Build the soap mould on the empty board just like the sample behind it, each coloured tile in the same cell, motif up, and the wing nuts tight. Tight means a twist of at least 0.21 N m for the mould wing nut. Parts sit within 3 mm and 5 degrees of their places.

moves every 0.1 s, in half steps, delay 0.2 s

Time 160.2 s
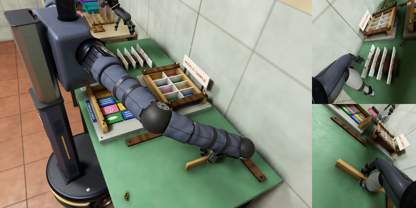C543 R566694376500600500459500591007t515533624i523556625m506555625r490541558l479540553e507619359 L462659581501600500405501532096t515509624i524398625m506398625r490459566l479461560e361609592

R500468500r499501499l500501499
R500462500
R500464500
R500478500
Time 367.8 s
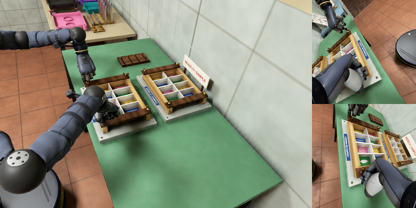C543 R456679404494598483534518592000t521544580i518546624m506544574r490540566l478539559e432618313 L422679475493598516463482591000t521456580i517451625m506456575r490460566l478461560e345646505

R492488512500504500500 L511486497500504500500e511472500
R497478509500438500500 L504476498501438499500i500498500e473494532
R503478511499412499500 L500480494500412500500i499497501
R509488517500408500500i500501501 L498490484500406500500
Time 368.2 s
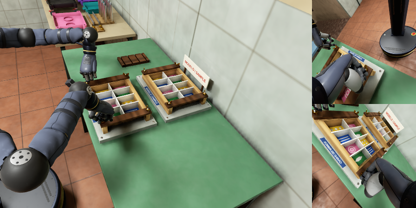C543 R453678405487598487567518572000t521544580i518545624m506544574r490540566l478539559e433618314 L426678476500598518502482598000t521456580i518455624m506456575r490460566l478461560e354638500

R516496521500406500500 L501496479500406500500
R518500522501402499500i499502501e525502549 L501502476500404500500
R513504521500400500500e527500559 L501504476500400500500
R509512514500396500500e526508566 L497512483499396499500
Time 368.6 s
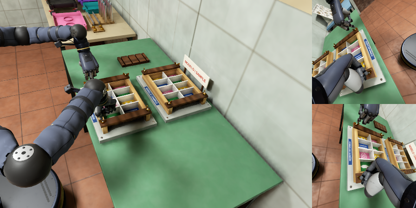C543 R456675409499598482506518598000t521544580i518546624m506544574r490540566l478539559e435618318 L426675473489598514438482576000t521456580i517452625m506456574r490460566l478461560e345641507

R504524504500394500500e521518565 L494524494499394499500
R508520494500450500500e509512528 L489520500500450500500
R515510484500534500500e491500472 L482508502500534500500
R512500476501580499500e479494438 L476500508500580500500
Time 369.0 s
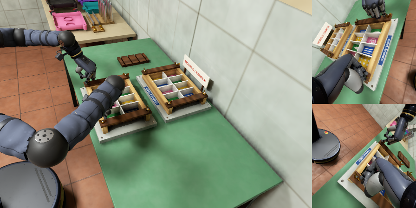C543 R458678412512598486434518573000t521544580i517546624m506544574r490540566l478539559e440620331 L425678470482598502402482510000t521456580i517452625m506456574r490460566l478461560e341644509

R502498469501592499500i500501500e473490430 L481498515500592500500
R492500470500594500500 L489500523499594501500
R485500478500594500500 L499500527499594501500i501504499
R481500485500592500500i500501501 L508500524500592500500
